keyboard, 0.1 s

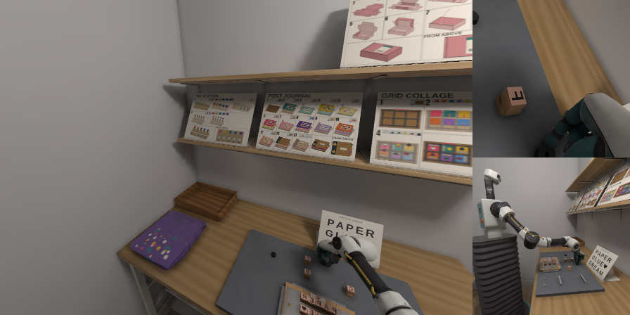R 406 723 506, 0 100 0, -35 0 94, 9, tips 15 30 124, 15 64 125, 6 44 70, -10 40 62, -21 39 56. Base. Camera 757, 0 37 93, 100 0 0

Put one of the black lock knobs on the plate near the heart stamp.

> r4 w1 x9 middle 0 0 -2 ring 0 0 -2
